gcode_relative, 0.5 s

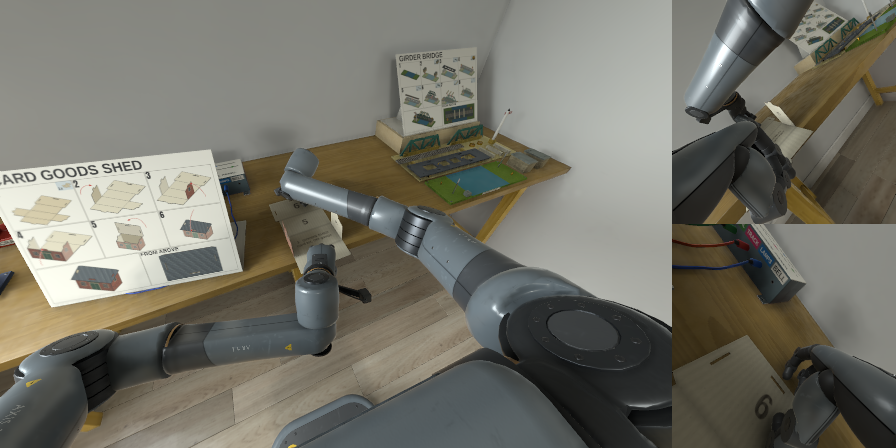R 753 -128 3, 2 -17 -98, 97 25 -2, 28, tips 17 16 108, 27 78 109, 6 44 75, -13 40 67. L 443 -127 4, 27 -9 -96, -91 29 -29, 0, tips 24 -44 81, 23 -47 124, 6 -44 75, -13 -40 67. Base. Head -21 46. Camera 125 -29 520, 65 -25 -72, -36 -93 0

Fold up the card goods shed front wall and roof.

T1 G91 G1 X-0.6 Y-0.1 Z0.3 A0.0 B0.0 C0.0 S28.7
T2 G91 G1 X4.9 Y0.1 Z12.9 A-1.0 B-2.5 C-0.1 S0.0
